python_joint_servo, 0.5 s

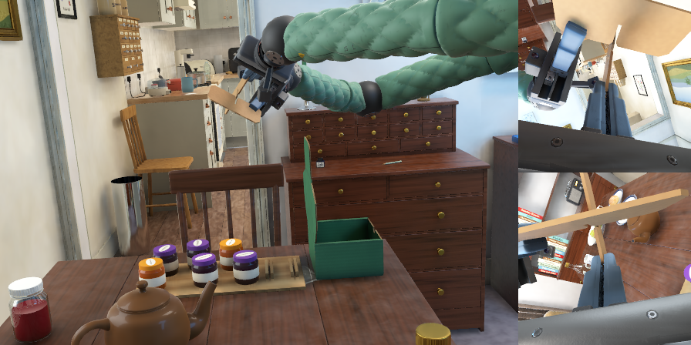R joints 67 29 -64 98 86 -32 34, 873 121 375, 34 90 -27, 55 -42 -72, 2. L joints 98 54 -97 101 139 -25 97, 875 138 449, 38 -86 -32, 83 17 53, 2. Torso joints 701. Base. Camera 803 1382 519, 5 -97 -23, -100 -4 -7
right.servo_j([1.172, 0.508, -1.125, 1.703, 1.494, -0.555, 0.592])
right.gripper.move(0.002)
left.servo_j([1.704, 0.940, -1.686, 1.770, 2.433, -0.441, 1.697])
left.gripper.move(0.002)
torso.move(0.701)
base.move(0.000, 0.000, 0.000)

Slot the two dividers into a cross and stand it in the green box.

right.servo_j([1.172, 0.530, -1.112, 1.718, 1.513, -0.567, 0.582])
right.gripper.move(0.000)
left.servo_j([1.695, 0.956, -1.686, 1.762, 2.466, -0.455, 1.651])
left.gripper.move(0.000)
